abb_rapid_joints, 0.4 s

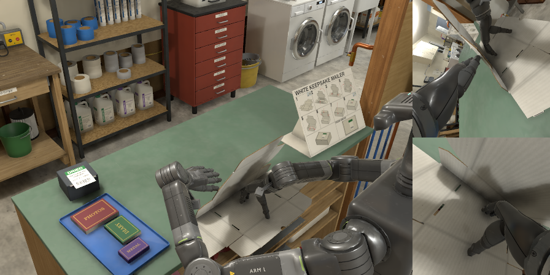R joints 59 15 -69 107 27 -100 72, 454 7 880, -5 0 -100, 100 0 -5, 96, tips 15 -12 123, 21 106 124, 4 107 125, -13 107 122, -28 103 103. L joints 63 43 -41 83 96 -77 -73, 561 204 989, 36 -13 -92, 7 99 -11, 29, tips 54 -105 73, 27 -144 96, 4 -154 102, -18 -145 98, -40 -120 89. Torso joints 289. Base. Camera -196 867 1869, 61 -58 -54, -68 -73 1
T_ROB_R: MoveAbsJ [59.1,15.4,-69.0,106.6,26.8,-99.8,72.2], vmax, fine, tool0;
T_ROB_R: g_MoveTo 96.0;
T_ROB_R: Set_thumb [15.1,-12.4,122.9];
T_ROB_R: Set_index [21.0,105.7,124.0];
T_ROB_R: Set_middle [4.3,107.2,125.2];
T_ROB_R: Set_ring [-12.6,107.1,121.6];
T_ROB_R: Set_little [-27.9,103.3,102.8];
T_ROB_L: MoveAbsJ [62.9,42.7,-41.5,82.6,96.0,-76.9,-72.6], vmax, fine, tool0;
T_ROB_L: g_MoveTo 28.8;
T_ROB_L: Set_thumb [53.6,-105.2,73.2];
T_ROB_L: Set_index [26.7,-144.5,96.1];
T_ROB_L: Set_middle [3.9,-153.6,101.8];
T_ROB_L: Set_ring [-17.7,-145.2,97.6];
T_ROB_L: Set_little [-39.5,-120.2,88.7];
Set_torso [288.6];
Set_base [0.0,0.0,0.0];

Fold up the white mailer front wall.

T_ROB_R: MoveAbsJ [58.5,15.3,-68.9,105.6,28.3,-99.3,71.6], vmax, fine, tool0;
T_ROB_R: g_MoveTo 89.0;
T_ROB_R: Set_thumb [14.9,-12.3,123.0];
T_ROB_R: Set_index [21.0,105.8,124.8];
T_ROB_R: Set_middle [6.3,96.3,127.2];
T_ROB_R: Set_little [-27.7,104.9,101.7];
T_ROB_L: MoveAbsJ [61.6,44.6,-41.5,87.0,98.0,-81.2,-80.5], vmax, fine, tool0;
T_ROB_L: g_MoveTo 30.5;
T_ROB_L: Set_thumb [58.2,-103.1,73.3];
T_ROB_L: Set_index [26.7,-143.7,96.6];
T_ROB_L: Set_middle [4.0,-153.7,101.7];
T_ROB_L: Set_ring [-17.8,-144.4,97.4];
T_ROB_L: Set_little [-40.2,-122.7,85.3];
Set_base [-0.2,0.0,0.0];
